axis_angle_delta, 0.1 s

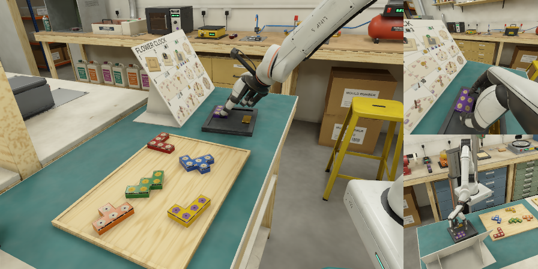R 505 -425 44, 57 -9 -81, -15 -99 1, 38, tips 22 25 176, 22 108 178, 9 62 105, -14 57 93, -30 56 83. Camera 468 472 424, 13 -87 -48, -99 -13 -3

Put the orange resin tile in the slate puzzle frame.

position: 0.0 0.1 0.4; rotation: 0.63 0.47 0.61 0.1; gripper: 3.8; thumb: 0.0 0.0 0.0; index: 0.0 0.0 0.0; middle: 0.0 0.0 0.0; ring: 0.0 0.0 0.1; little: 0.0 -0.1 0.2
